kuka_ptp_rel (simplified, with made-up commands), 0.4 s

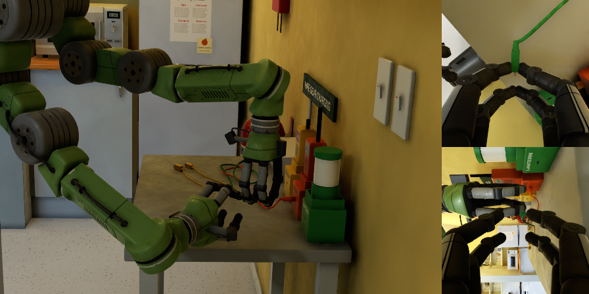R joints 40 -34 81 22 126 -115 106, 476 -203 100, 59 81 0, 0 0 -100, 28, tips 19 -22 146, 18 22 146, -18 22 146, -18 -22 146. L joints -35 34 43 22 42 -122 -49, 549 -133 90, 0 0 -100, 59 81 0, 3, tips 18 9 145, 18 -10 146, -18 -3 145, -18 6 145. Torso joints 740. Base. Camera 353 -1449 552, 8 96 -26, 100 -7 3

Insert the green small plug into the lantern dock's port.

R: PTP_REL {A1 -6.05, A2 -3.58, A3 1.40, A4 2.64, A5 -1.85, A6 8.02, A7 -3.58}
L: PTP_REL {A1 0.54, A2 6.16, A3 -2.30, A4 -4.86, A5 -1.27, A6 1.44, A7 23.09}
L: GRIP(0.4)
SET_torso({t1 -5.3})
